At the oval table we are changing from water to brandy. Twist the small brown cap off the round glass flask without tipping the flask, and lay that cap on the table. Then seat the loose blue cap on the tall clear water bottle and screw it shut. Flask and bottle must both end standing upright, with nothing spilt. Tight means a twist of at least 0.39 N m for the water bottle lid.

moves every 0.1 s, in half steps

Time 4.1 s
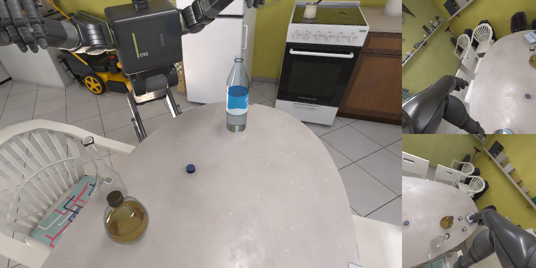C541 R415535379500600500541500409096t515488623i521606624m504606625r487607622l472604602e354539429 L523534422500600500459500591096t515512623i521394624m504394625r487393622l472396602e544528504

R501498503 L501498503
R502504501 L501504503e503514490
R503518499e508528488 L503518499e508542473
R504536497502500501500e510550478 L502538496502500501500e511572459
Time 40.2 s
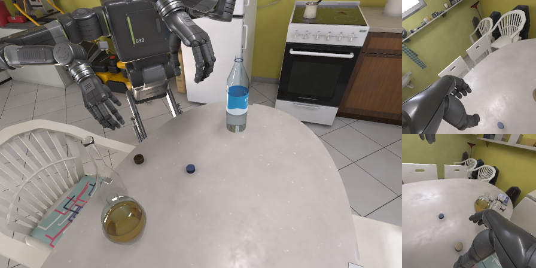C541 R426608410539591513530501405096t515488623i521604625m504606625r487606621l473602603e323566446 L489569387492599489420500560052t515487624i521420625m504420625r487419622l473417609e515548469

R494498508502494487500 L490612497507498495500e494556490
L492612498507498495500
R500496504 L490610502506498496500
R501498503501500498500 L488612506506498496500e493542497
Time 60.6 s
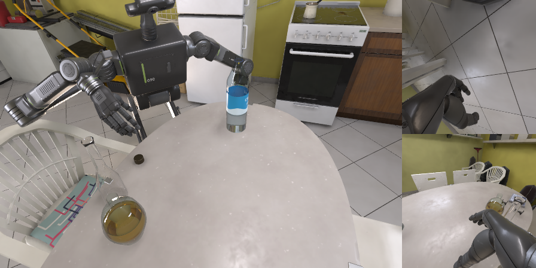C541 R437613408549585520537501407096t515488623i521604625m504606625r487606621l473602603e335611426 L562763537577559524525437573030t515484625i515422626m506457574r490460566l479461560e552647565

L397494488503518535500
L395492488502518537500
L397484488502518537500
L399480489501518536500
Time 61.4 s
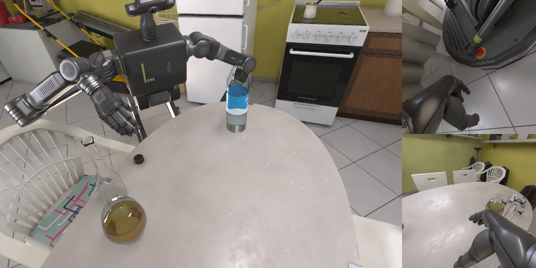C541 R437613408549585520537501407096t515488623i521604625m504606625r487606621l473602603e335611426 L520758532545589510568459561032t515486624i515421626m506456574r490460566l478461560e555642565

L401470488495514533500
L401470490496514531500e503506484
L401470488496514531500e502510481
L401468488496514531500
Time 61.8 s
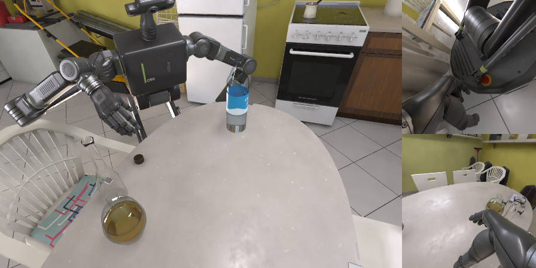C541 R437613408549585520537501407096t515488623i521604625m504606625r487606621l473602603e335611426 L499753529525597503581477554032t515486624i515421626m506456574r490460566l478461560e555644562

L401466493496514531500
L401466493496514531500
L403466494496514531500
L403464494496514531500
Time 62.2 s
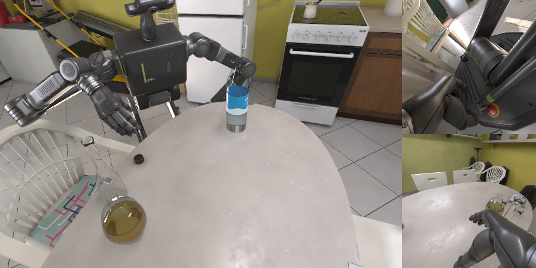C541 R437613408549585520537501407096t515488623i521604625m504606625r487606621l473602603e335611426 L478746528504600499589496546032t515486624i515421626m506456574r490460566l478461560e554647559

L403464494496514531500
L403464494495512529500
L402464495495512529500
L401464499495514529500
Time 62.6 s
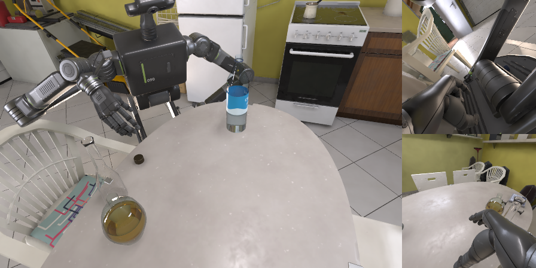C541 R437613408549585520537501407096t515488623i521604625m504606625r487606621l473602603e335611426 L458739526484599497591516538032t515486624i515421626m506456574r490460566l478461560e551654554

L406468502495514529500
L414470503497512525500
L425474504499510521500
L437478503499510517500
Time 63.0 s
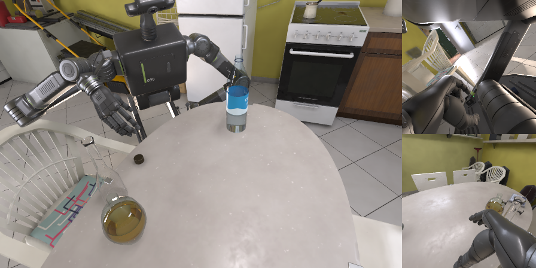C541 R437613408549585520537501407096t515488623i521604625m504606625r487606621l473602603e335611426 L439733527466594497590533529032t515486624i515421626m506456574r490460566l478461560e546661548

L456486503498508513500
L471490501500504509500
L483494503499502506500
hold
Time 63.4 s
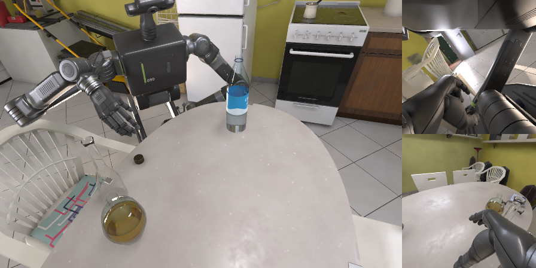C541 R437613408549585520537501407096t515488623i521604625m504606625r487606621l473602603e335611426 L432731527460592497588539525032t515486624i515421626m506456574r490460566l478461560e543664545

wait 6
L502500501
hold
hold
hold
L497500505t501497500i500503500r500500499
L495500511503500499500t500490499i500509499m500500498r500499498l500500498
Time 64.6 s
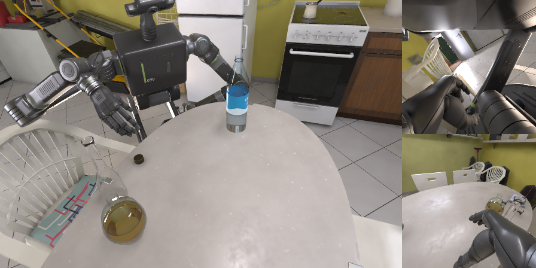C541 R437613408549585520537501407096t515488623i521604625m504606625r487606621l473602603e335611426 L432731527460591497588540525032t515486624i515421626m506456574r490460566l478461560e543664545

L491502518504502500500t500496500i500504500m500500499r500500499l500500499
L488504525506502501500t500501500i500498500m500500501r500500501
L485508535507504499500m500500501l501500501
L481508544509504500500
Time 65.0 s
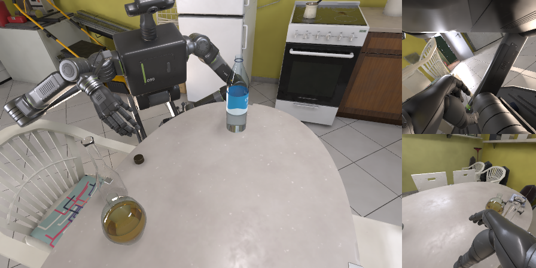C541 R437613408549585520537501407096t515488623i521604625m504606625r487606621l473602603e335611426 L430732532460592501589538525028t515483624i515423626m506456574r490460566l479461559e541665546

L479512550512504499500
L476516555512506497500
L474520554511508496500
L476524555507508495500
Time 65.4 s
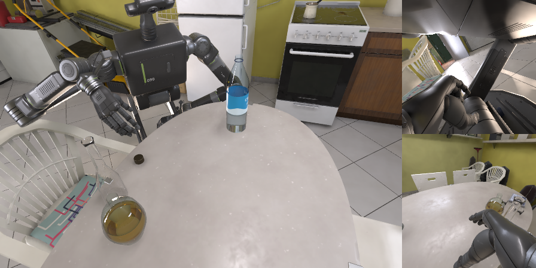C541 R437613408549585520537501407096t515488623i521604625m504606625r487606621l473602603e335611426 L425736543462592510590535525029t515484624i515423626m506456574r490460567l479461560e536668547

L479532554503508490500
L480538550499510488500
L481542544493512486500
L486546540487512485500
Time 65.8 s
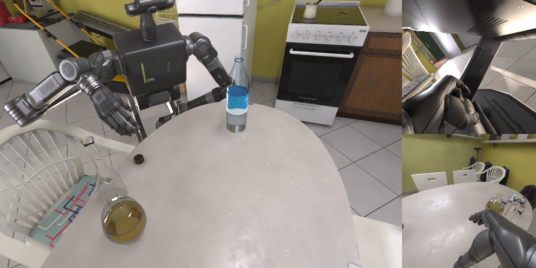C541 R437613408549585520537501407096t515488623i521604625m504606625r487606621l473602603e335611426 L421743553470595512594528518029t515484624i515423626m506456574r490460567l479461560e529672551

L488542530485510484500
L492538521485506484500e465508527
L493530510489502486500e470506526
L496522505492498489500e476502526
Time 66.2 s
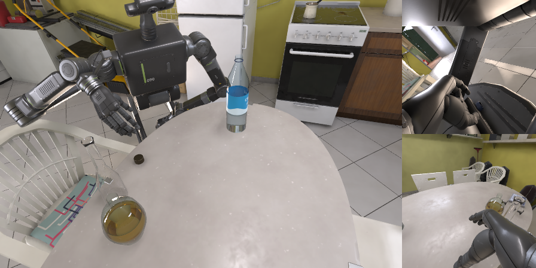C541 R437613408549585520537501407096t515488623i521604625m504606625r487606621l473602603e335611426 L420752558480598504597519512029t515484624i515422626m506456574r490460567l479461560e522673557

L498514499495498491500e483500521
L500508500496498494500e489498515
hold
hold
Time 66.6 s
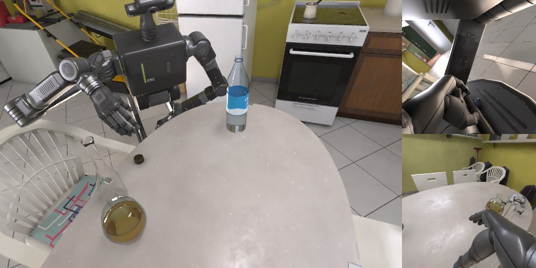C541 R437613408549585520537501407096t515488623i521604625m504606625r487606621l473602603e335611426 L419754558485599502598515512029t515484624i515422626m506456574r490460567l479461560e519673560

hold
hold
Le503504488
hold
L498502499498500499500t500503500i500497500e501506485
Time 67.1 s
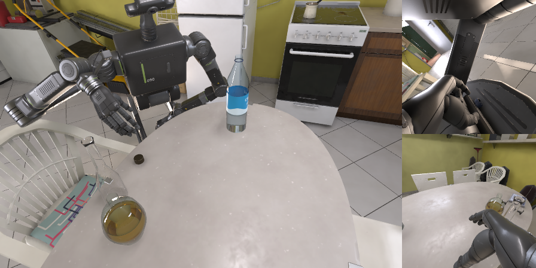C541 R437613408549585520537501407096t515488623i521604625m504606625r487606621l473602603e335611426 L419754558485599502598515512029t515484624i515422626m506456574r490460567l479461560e520674558

L495506502498498499500
L488514501495496496500
L480522506495492491500
L472530507493490488500
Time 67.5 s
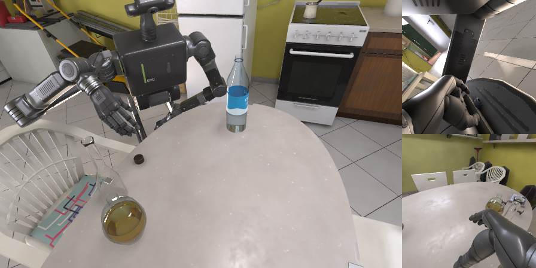C541 R437613408549585520537501407096t515488623i521604625m504606625r487606621l473602603e335611426 L417757558488599499598512515033t515486624i515420626m506456574r490460567l479461560e515674561

L469534510491488487500
L468538507489486486500
L471538506487486485500
L475534501485488486500e411478551
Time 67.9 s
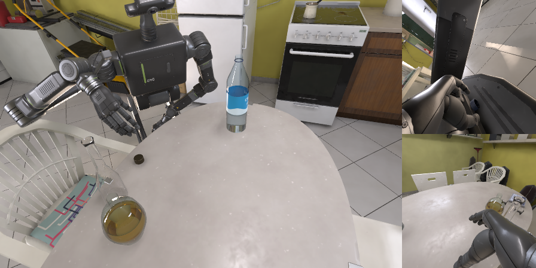C541 R437613408549585520537501407096t515488623i521604625m504606625r487606621l473602603e335611426 L412763559496600493597505522033t515486624i515420626m506456574r490460567l479461560e499672573

L480530499484488488500
L485526495485490489500
L489524495487492489500
L492522489486494491500e463506485
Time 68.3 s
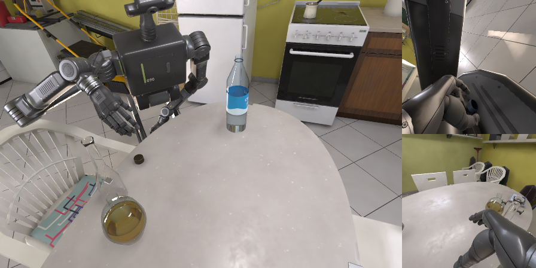C541 R437613408549585520537501407096t515488623i521604625m504606625r487606621l473602603e335611426 L408770558507598482595498530033t515486624i515420626m506456574r490460567l479461560e486669577

L494520488486494493500e468510478
L497518488485494495500e473512474
L502518486487494496500
L503516488489496495500
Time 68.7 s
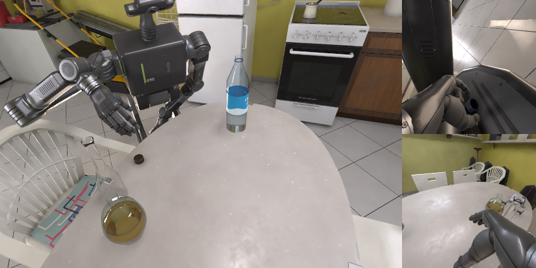C541 R437613408549585520537501407096t515488623i521604625m504606625r487606621l473602603e335611426 L407774555512596473594498534033t515486624i515420626m506456574r490460567l479461560e480672572

L505514489491498496500
L504510491493498497500
L503506495495498497500
L502504496
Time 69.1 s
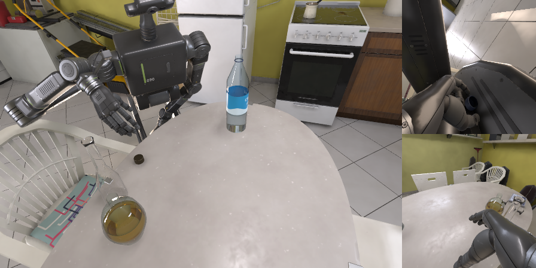C541 R437613408549585520537501407096t515488623i521604625m504606625r487606621l473602603e335611426 L408777553515594468593497536033t515486624i515420626m506456574r490460567l479461560e477673569

hold
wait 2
L500498500t500497500i500503500
Lt500496500r500500499
L500498500497500501500t500491499i500508499m500500497r500500497l500500498
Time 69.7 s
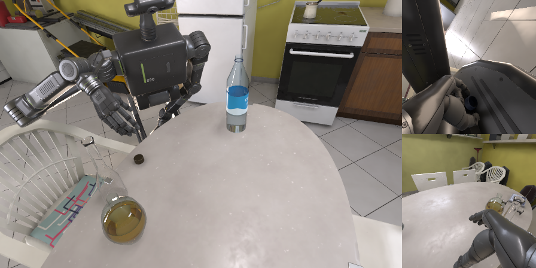C541 R437613408549585520537501407096t515488623i521604625m504606625r487606621l473602603e335611426 L408777553515593468593497536030t515484624i515422626m506456574r490460566l479461560e477673568

Lt500496500i500504500m500501500r499500500l499500500
L501498498500500500500t500492500i500508500m500500501r500500501l500500501
Lt500491500i500511500l500500501
Lt500493500i500508500
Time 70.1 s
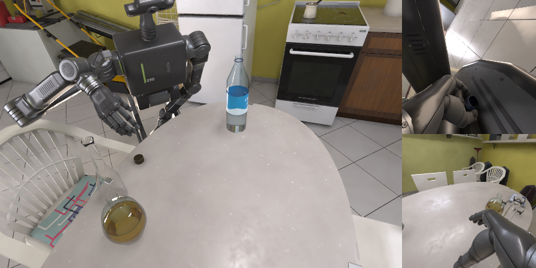C541 R437613408549585520537501407096t515488623i521604625m504606625r487606621l473602603e335611426 L408777553515593467593497536017t515476624i515431626m506457574r490460566l479461560e477673568

Lt500497500i500504499m500500499r500500499l500500499
Lt501494499i501507498m500500497r500500497l500500498
L501498503t501490498i502510497l501500497
L500496504t501490497m500500497r500500497
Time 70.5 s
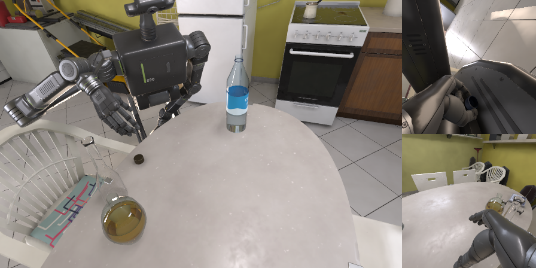C541 R437613408549585520537501407096t515488623i521604625m504606625r487606621l473602603e335611426 L408777553515593467593497536015t515475624i516433625m506456572r490460564l479461558e477673568

L498492508504500502500t500488497i501511497m500500497r500500497l501499497
L497490507505500503500m500500497r500500497
L500492504505500503500m500500497r500500497l500500498
L501494503t501489498m500500497r500500497l500500498
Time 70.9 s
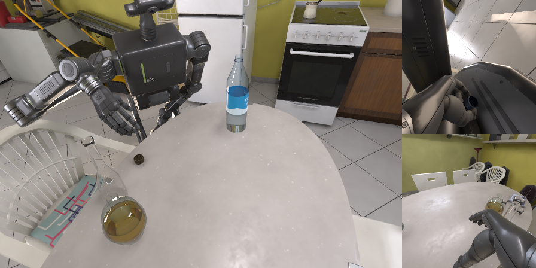C541 R437613408549585520537501407096t515488623i521604625m504606625r487606621l473602603e335611426 L408776554514594470593497536015t515474624i515433625m507456568r491460561l479460555e478672570

hold
Lm500500497r500499497l500499498
hold
hold
Lm500499498r499499499l500499499
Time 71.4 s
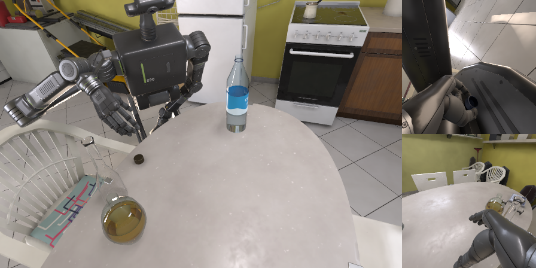C541 R437613408549585520537501407096t515488623i521604625m504606625r487606621l473602603e335611426 L408775555514594470593497536015t515474624i515433625m507456565r491459557l479460552e478672570

Le505506489
hold
Lr500498499l500499499e509510486
L499496502502502501500
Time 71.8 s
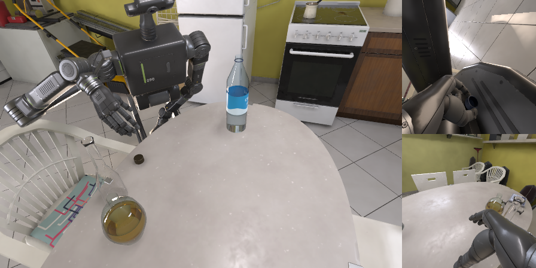C541 R437613408549585520537501407096t515488623i521604625m504606625r487606621l473602603e335611426 L408775555514594470593497536015t515474624i515433625m507455563r490458556l478458551e479673569

L499494502504504502500
L497488507507504503500
L497484510511504505500
L497476510514506509500
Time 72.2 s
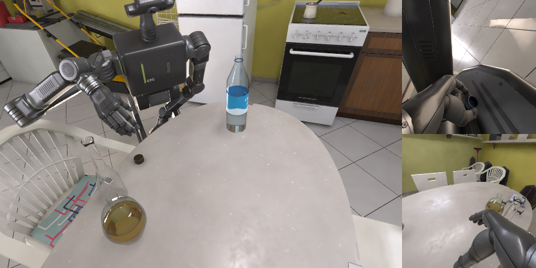C541 R437613408549585520537501407096t515488623i521604625m504606625r487606621l473602603e335611426 L407774556512596474594497533015t515474624i515433625m507455563r490457556l478458551e482673570

L500472509517508510500
L504468506519508511500
L508464502521508512500
L517458497520508514500
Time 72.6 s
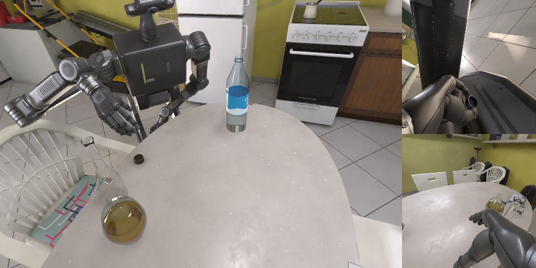C541 R437613408549585520537501407096t515488623i521604625m504606625r487606621l473602603e335611426 L407768558504599487596500528015t515474624i515433625m507455563r490457556l478458551e489670576

L524452496521510517500
L531448499517514519500
L538446498516514521500
L540444495516512521500
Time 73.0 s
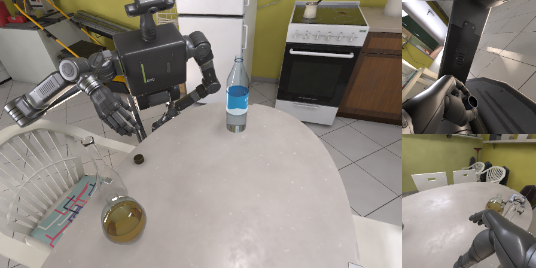C541 R437613408549585520537501407096t515488623i521604625m504606625r487606621l473602603e335611426 L412758557490600499597510521015t515474624i515433625m507455563r490457556l478458551e509674567

L538442489516508523500
L536438484515506525500
L536436475512502526500t500488497
L536440462508498524500
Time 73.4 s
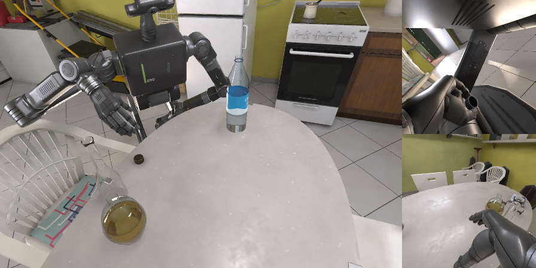C541 R437613408549585520537501407096t515488623i521604625m504606625r487606621l473602603e335611426 L419745555474596508595524518015t515474624i515433625m507455563r490457556l478458551e526673555

L537444451505494522500
L537452440499492517500
L542460436495490511500
L547470429493488505500
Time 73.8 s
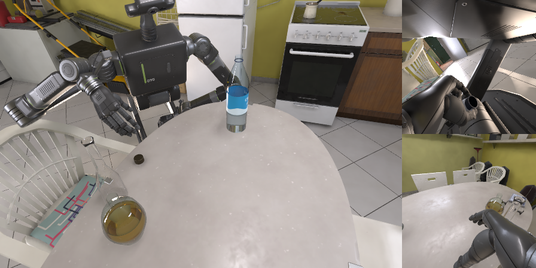C541 R437613408549585520537501407096t515488623i521604625m504606625r487606621l473602603e335611426 L426735543463593507591535522015t515474624i515433625m507455563r490457556l478458551e537668549

L554480428491488500500
L564490431488488492500
L574498442486488487500
L587508462490486480500
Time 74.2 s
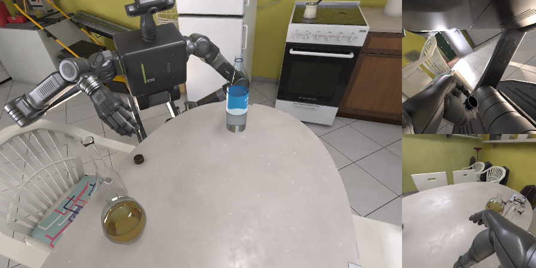C541 R437613408549585520537501407096t515488623i521604625m504606625r487606621l473602603e335611426 L437732531465594499590534527015t515474624i515433625m507455563r490457556l478458551e546661549

L599514479492486474500
L602518495494486471500
L607522504495486469500
L607522509496486467500e518448551
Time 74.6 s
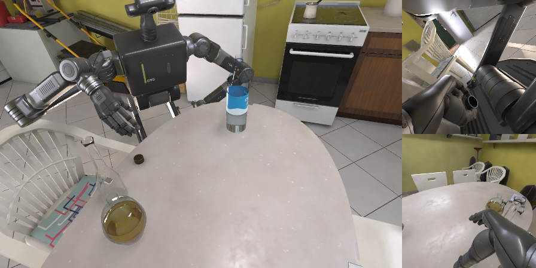C541 R437613408549585520537501407096t515488623i521604625m504606625r487606621l473602603e335611426 L457736526482598491592520534015t515474624i515433625m507455563r490457556l478458551e552651558

L606522506496486467500e514452544
L606522506496486467500e511456541
L607522509495486469500
L607520507496488471500
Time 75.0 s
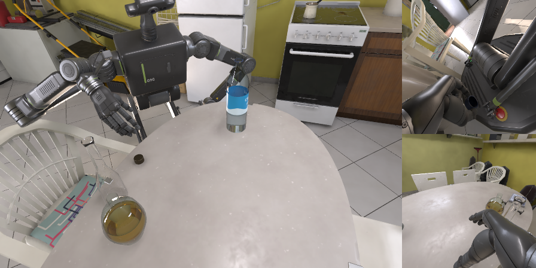C541 R437613408549585520537501407096t515488623i521604625m504606625r487606621l473602603e335611426 L482741528508599488590498544015t515474624i515433625m507455563r490457556l478458551e555642567

L607520507498488472500
L606520506499488475500
L607518509498488477500
L607518509499490479500
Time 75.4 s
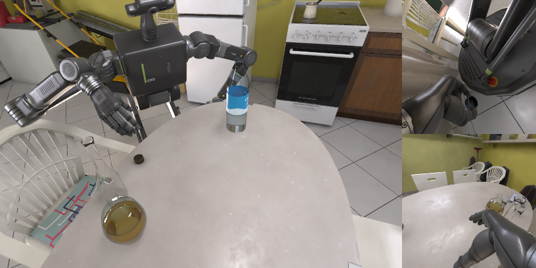C541 R437613408549585520537501407096t515488623i521604625m504606625r487606621l473602603e335611426 L504745529526596488584484551015t515474624i515433625m507455563r490457556l478458551e556634571

L608516510498490481500
L609514508499490484500
L608514510500492487500e506476505
L605514508500492487500e505482504
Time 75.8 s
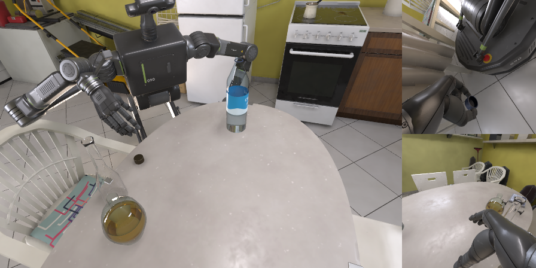C541 R437613408549585520537501407096t515488623i521604625m504606625r487606621l473602603e335611426 L527748531537592489579475557015t515474624i515433625m507455563r490457556l478458551e557629573

L600512508500492487500
L587510508499492488500
L568506506500494491500
L544504505
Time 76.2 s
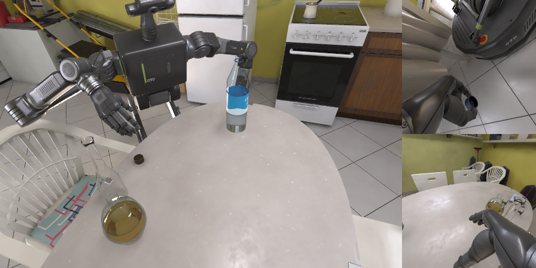C541 R437613408549585520537501407096t515488623i521604625m504606625r487606621l473602603e335611426 L545750532544589491574469560015t515474624i515433625m507455563r490457556l478458551e557627576

L528502502500498496500
hold
hold
L500498500
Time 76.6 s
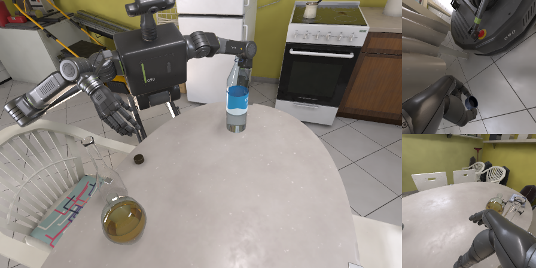C541 R437613408549585520537501407096t515488623i521604625m504606625r487606621l473602603e335611426 L549751533546588491572468561015t515474624i515433625m507455563r490457556l478458551e556628576

hold
hold
R497492501 L500492500
R496478503e503486504 L499482497498500499500e493486510
R498462504498500499500e503472508 L502466496e486474515
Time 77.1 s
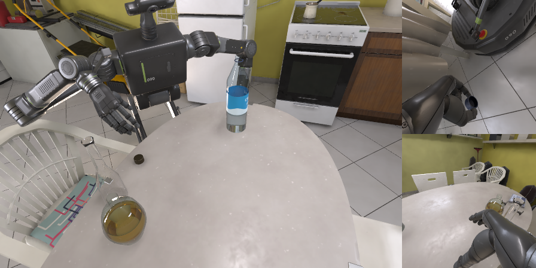C541 R437610408549585520537501407096t515488623i521604625m504606625r487606621l473602603e336610426 L549748532546588491572468561015t515474624i515433625m507455563r490457556l478458551e556626577

R498448504e503458512 L502452496e485462517
R496442503e504454511 L500444500e495452511
R497440501e507454508 L498442499e499446506
R500446500e505454509 L500444500500500500500t500488497i501510498e500448504
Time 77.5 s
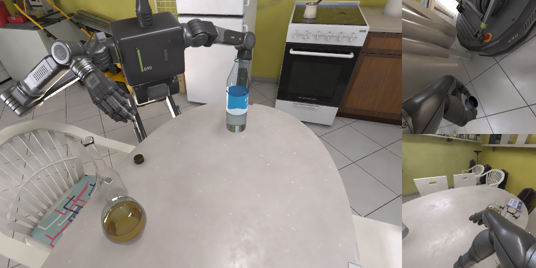C541 R437598409549585519537500407096t515488623i521604625m504606625r487606621l473602603e337601428 L549737532546588491572468561015t515474624i515433625m507455563r490457556l478458551e554617579

R501452498e501452512 L501450498e497454505
R498456499e498454513 L499456502e498458504
R498456499e501458512 L497456501e499458502
R499456497e502458510 L499454502e499454502
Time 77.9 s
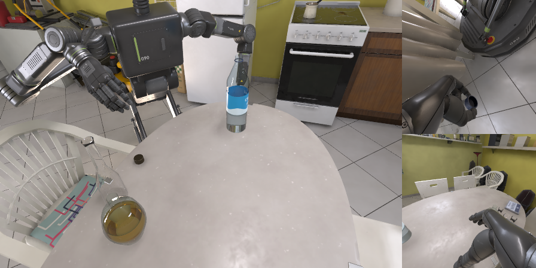C541 R437589409549585519537500407096t515488623i521604625m504606625r487606621l473602603e337592430 L549728532546588490572469562015t514473624i515432625m507455563r490457556l478458551e554608580

R501458498e501456512 L500454500e498456504
R501458498e501456512 L499454502e498456504
R501456498e502456510 L499454502e497456501
R499460497e499456511 L498458504502500501500e497458501
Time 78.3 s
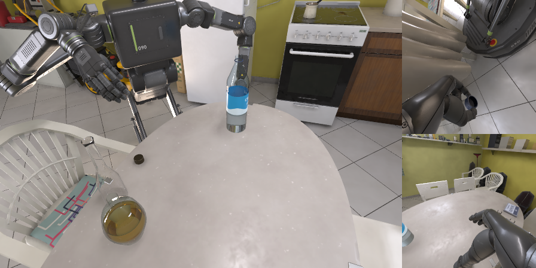C541 R437581409549585519537500407096t515488623i521604625m504606625r487606621l473602603e337583432 L549719532547588490572468561015t514473624i515432625m507455563r490457556l478458551e553599581

R499468497502500501500e497458512 L499466502e495466502
R500482496e497470510 L496478503e493478501
Le496492500
L498498499502500501500
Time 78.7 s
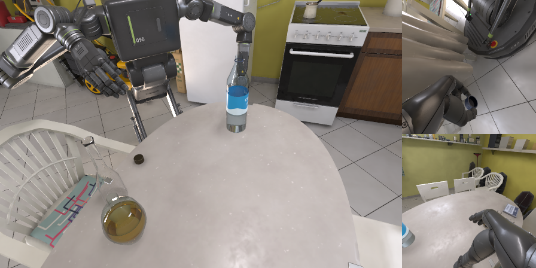C541 R437578408549585520537501407096t515488623i521604625m504606625r487606621l473602603e337577434 L548716533546588491573468561015t514473624i515432625m507455563r490457556l478458551e552594581

R501500498
hold
L499496502
hold
